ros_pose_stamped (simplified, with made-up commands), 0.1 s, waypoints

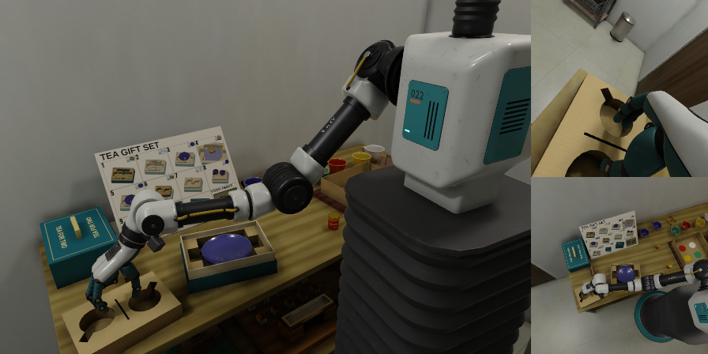R 637 -258 72, 0 0 -100, 99 14 0, 52, tips 15 13 125, 24 80 125, 6 80 125, -10 40 66, -21 39 59. Base. Camera 575 460 673, -35 -83 -43, -91 41 -3
pose: {position: {x: 0.6374, y: -0.2584, z: 0.0718}, orientation: {x: -0.654, y: -0.756, z: 0.001, w: 0.001}}
gripper: {position: 0.0521}
thumb: {thumb_x: 0.0150, thumb_y: 0.0130, thumb_z: 0.1247}
index: {index_x: 0.0240, index_y: 0.0800, index_z: 0.1253}
middle: {middle_x: 0.0061, middle_y: 0.0803, middle_z: 0.1251}
ring: {ring_x: -0.0100, ring_y: 0.0403, ring_z: 0.0660}
little: {little_x: -0.0210, little_y: 0.0394, little_z: 0.0592}
base: {forward: 0.0000, left: 0.0000, turn_left: 0.000}

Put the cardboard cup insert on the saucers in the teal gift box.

pose: {position: {x: 0.6387, y: -0.2597, z: 0.0718}, orientation: {x: -0.656, y: -0.754, z: 0.001, w: 0.001}}
gripper: {position: 0.0514}
thumb: {thumb_x: 0.0151, thumb_y: 0.0128, thumb_z: 0.1247}
middle: {middle_x: 0.0061, middle_y: 0.0801, middle_z: 0.1250}
ring: {ring_x: -0.0100, ring_y: 0.0403, ring_z: 0.0665}
little: {little_x: -0.0217, little_y: 0.0393, little_z: 0.0586}
base: {forward: 0.0001, left: 0.0002, turn_left: 0.000}
